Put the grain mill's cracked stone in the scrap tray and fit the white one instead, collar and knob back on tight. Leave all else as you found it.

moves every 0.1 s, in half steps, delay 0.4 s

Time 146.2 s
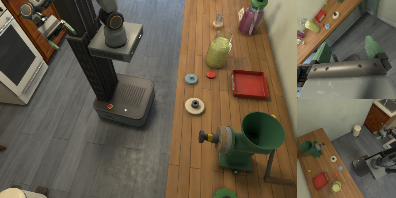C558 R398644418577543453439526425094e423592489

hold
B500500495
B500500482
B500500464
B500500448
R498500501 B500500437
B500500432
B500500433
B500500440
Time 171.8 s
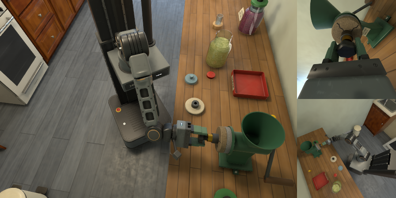C558 R546679315599499485493583445046e479623382

R500498500388504518500
R500498500388504515500
R500498500388504515500
R499498502388504515500
R499498502388504515500
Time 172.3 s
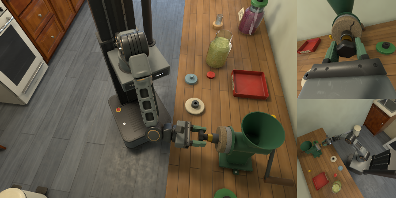C558 R546679315599499486486493401046e479623382

R497498500388504515500
R497498500388502515500
R496498502388502515500
R496498502386502514500
R496498502388500515500
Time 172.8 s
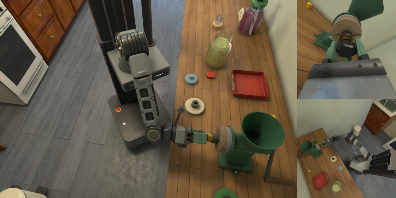C558 R545679315599500486494411456046e479623382

R496498502388500515500
R495500504388500515500
R495500504388500515500
R495500504388500515500
R493500502388500515500
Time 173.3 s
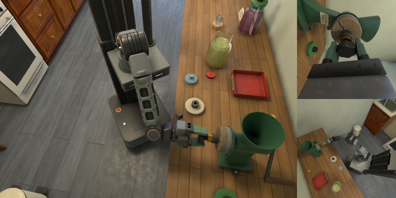C558 R545679315599500485508416554046e479622382

R493500502392500516500
R493500502412500513500
R493500502437500510500
R493500502466500504500
hold
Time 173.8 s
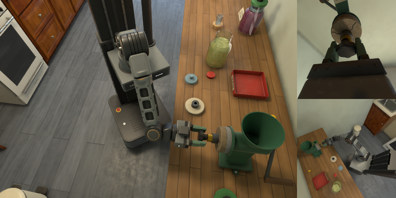C558 R545679315599499485515505599046e479623382

hold
R499498502500500500500
hold
hold
hold
R499500502
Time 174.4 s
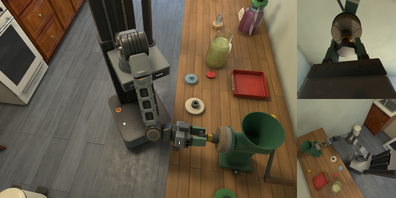C558 R545679315599499485514544589046e479623382

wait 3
R499500502500500500510
R496500502506500499509
R493500502512500497500
R494500501529500495500
R498500499548500494500
R501500498576500490500
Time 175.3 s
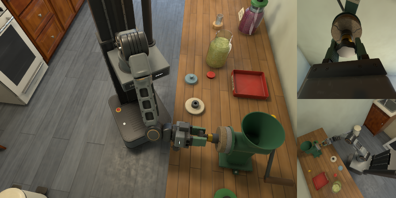C558 R545679315599499485514544589047e479623382

R500500500598500484500
R500500500609498483500
R500500500612498482500
R501500498611498484500
R502500501611500484500
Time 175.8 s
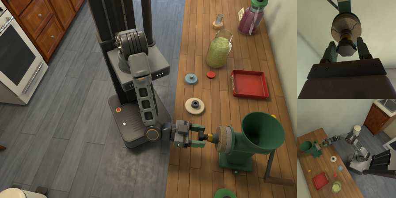C558 R545679315599499485515498599055e478622382

R502500501611500484500
R500500500612500482500
R501500498612498482500
R501500498612498482500
R500500500612500482500
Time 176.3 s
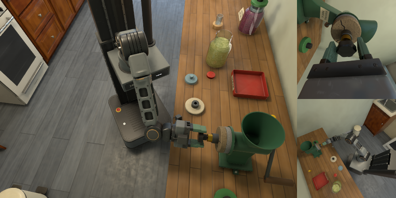C558 R545679315599499485507413549055e478622382

R500500500611500484500
R500500500609498483500
R500500500610498481500
R500500500612500482500
R502500501611500484500
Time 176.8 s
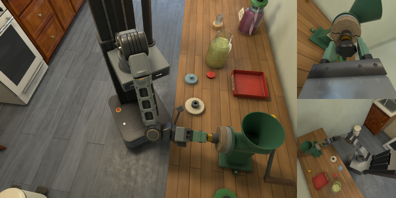C558 R545679315599499485492413451055e479623382

R502500501611498484500
R500500500612498482500
R500500500612500482500
R500500500611500484500
R501498498611498484500
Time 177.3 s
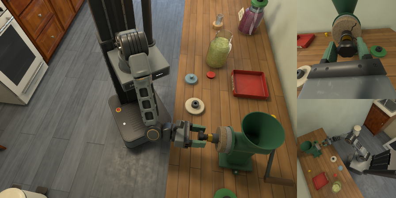C558 R545679315599499485485498401055e479623382

R501498498612498482500
R500500500612500482500
R502500501611500484500
R500500500611498484500
R500500500608498484480
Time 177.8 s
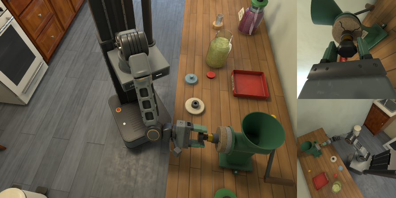C558 R545679315599499485493585448055e479623382

R500500500588500487500
R500500500560500491500
R500500500511500498500
R500500500465500506500
R500500500426500511500
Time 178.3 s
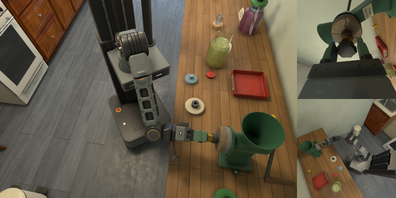C558 R545679315599499485507590543055e479623382

R500500500401502515500
R500500500389502516500
R500500500388502518500
R500498500388502518500
R500498500388502518500
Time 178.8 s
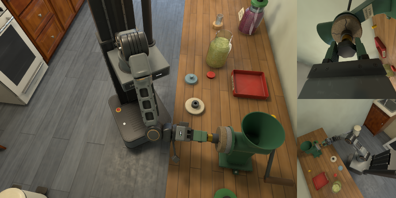C558 R545679315599499485505597524046e479623382

R500498500387502517500
R500498500387502517500
R500498500388502518500
R500498500388502518500
R500498500387502517500
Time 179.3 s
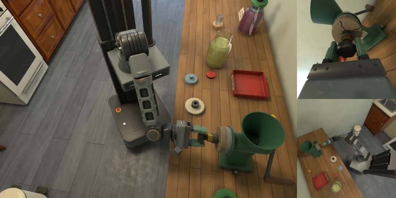C558 R545679315599499486490570429046e479623382

R500498500388504515500
R499498502388504515500
R499498502388504515500
R499498502388504515500
R499498502388502515500
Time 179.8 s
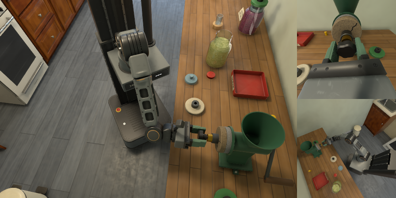C558 R545679315599499486486473405046e479623382

R499498502388502515500
R498498503388502515500
R498498503388502515500
R496498502388500515500
R496498502388500515500
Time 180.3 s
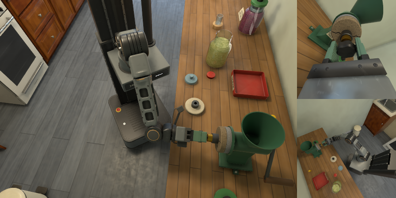C558 R545679315599500486496403475046e479623382

R495500504388500515500
R495500504388500515500
R495500504388500515500
R495500504387500517500
R493500502392500516500
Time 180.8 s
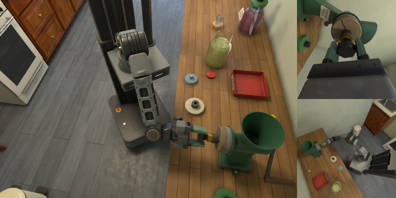C558 R545679315599500485510429570046e479622382

R493500502412500513500
R492500501437500510500
R492500501466500504500
hold
hold
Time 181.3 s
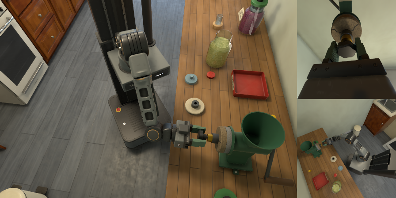C558 R545679315599499485515522596046e478623382

R497498500500500500500
hold
hold
R497498500
R500500500500500500500
hold
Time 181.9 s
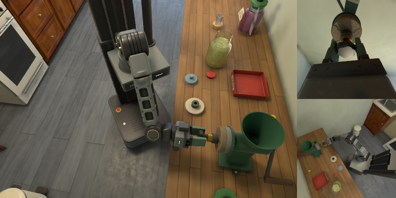C558 R545679315599499485514543589046e478623382

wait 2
R497500500500500500510
R494500501506500499509
R492500501514500498500
R492500501529500495500
R493500502549500492500
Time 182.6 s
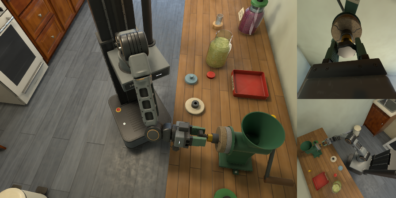C558 R545679315599499485514544589046e479623382

R493500502574500489500
R494500501597500486500
R494500501606500483500
R499500502607498481500
R502502501606498483500
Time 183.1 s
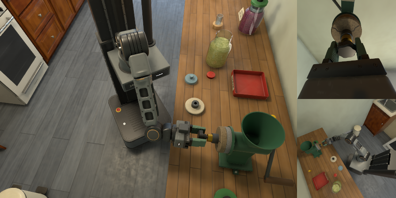C558 R545679315599499485515517597046e478623382

R500500500606498483500
R500498500606498483500
R501500498608498484500
R503500500607500486500
R502500501605500484500
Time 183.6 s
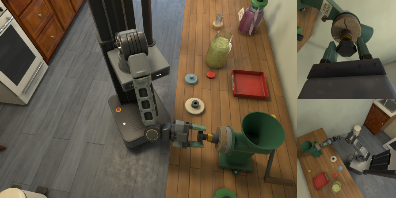C558 R544679315599499485510428569055e478623382

R500500500606500483500
R500502500606498483500
R500500500606498483500
R500500500606500483500
R500498500606500483500
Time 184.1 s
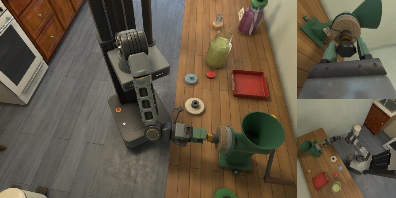C558 R545679315599499485496402479055e478622383

R500500500606498483500
R501500498608498484500
R501500498608500484500
R502498501606500483500
R502500501606500483500
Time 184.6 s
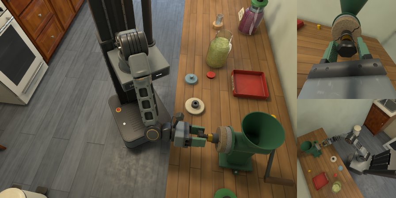C558 R545679315599499485485465407055e478623382

R500500500606498483500
R500500500605498485500
R500500500605498485500
R500500500602500485480
R500500500585500487500
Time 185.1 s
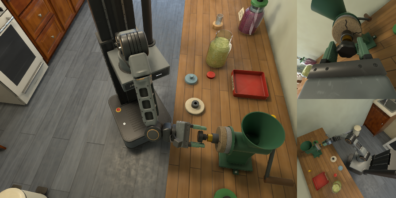C558 R545679315599499485488560421055e479623382

R500500500558500489500
R500500500511500498500
R500500500465500506500
R500498500429500511500
R500498500406500514500
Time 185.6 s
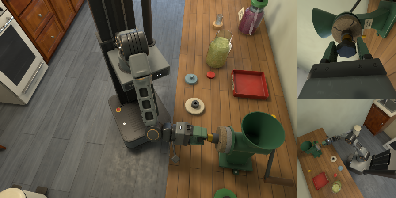C558 R545679315599499485500600494055e479623382

R500498500395502516500
R500498500392502516500
R500498500392502516500
R500498500394502517500
R500498500394502517500
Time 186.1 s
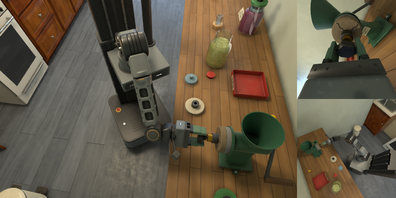C558 R545679315599499485493585447046e479623382

R500498500392502516500
R499498502392504516500
R497498500392504516500
R496498502392504516500
R496498502393504514500
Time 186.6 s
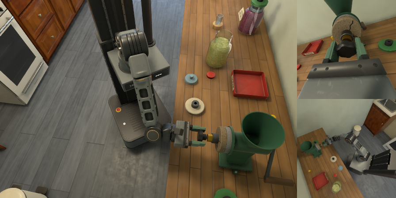C558 R545679315599499486486501401046e478623382

R496498502393504514500
R493498502396502514500
R493500502414502510500
R497500500438500508500
R500500500466500505500
